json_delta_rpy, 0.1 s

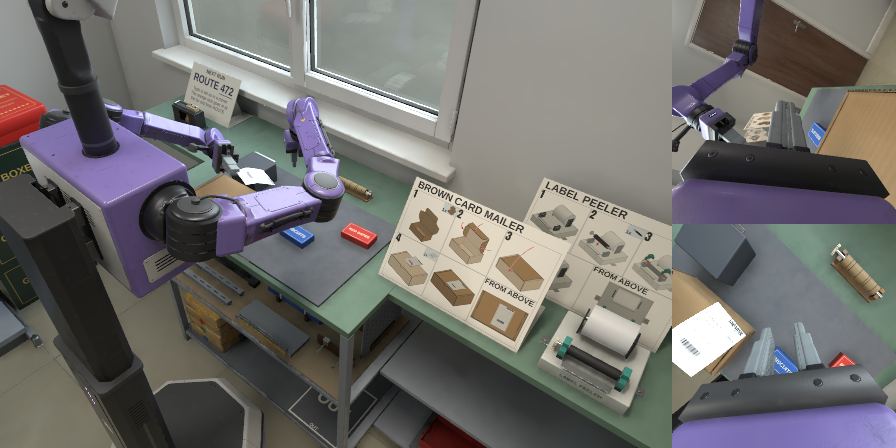R 610 18 1013, 21 29 -93, 81 -59 0, 29. L 461 152 992, -33 -94 5, -26 4 -97, 0. Base. Camera -281 -875 1830, 58 49 -65, 65 -76 1

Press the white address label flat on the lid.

{"base": {"forward": -2.7, "left": 0.0, "turn_left": 2.7}}
